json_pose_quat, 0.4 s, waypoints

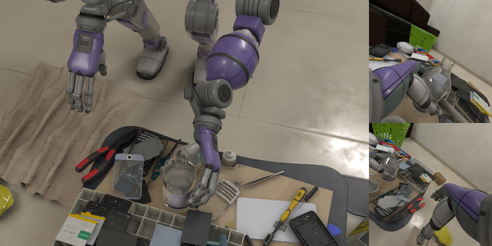R 553 -60 421, 0 0 -100, 100 0 0, 96, tips 15 -12 123, 21 106 124, 4 106 125, -13 107 122. L 691 173 324, 67 -53 -51, -63 -78 -2, 87, tips 15 4 125, 21 -98 125, 4 -98 126, -13 -98 122. Camera 1307 321 1268, -64 -14 -76, -25 97 2
{"right": {"position": [0.553, -0.060, 0.421], "rotation": [0.001, -0.707, -0.707, 0.001], "gripper": 0.096, "thumb": [0.015, -0.012, 0.123], "index": [0.021, 0.106, 0.124], "middle": [0.004, 0.106, 0.125], "ring": [-0.013, 0.107, 0.122]}, "left": {"position": [0.691, 0.173, 0.324], "rotation": [0.158, 0.818, -0.294, 0.468], "gripper": 0.087, "thumb": [0.015, 0.004, 0.125], "index": [0.021, -0.098, 0.125], "middle": [0.004, -0.098, 0.126], "ring": [-0.013, -0.098, 0.122]}}

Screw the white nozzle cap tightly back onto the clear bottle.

{"right": {"position": [0.582, 0.006, 0.405], "rotation": [0.068, -0.780, -0.602, -0.158]}, "left": {"position": [0.635, 0.215, 0.342], "rotation": [0.141, 0.819, -0.375, 0.410], "gripper": 0.086, "ring": [-0.013, -0.098, 0.121]}}
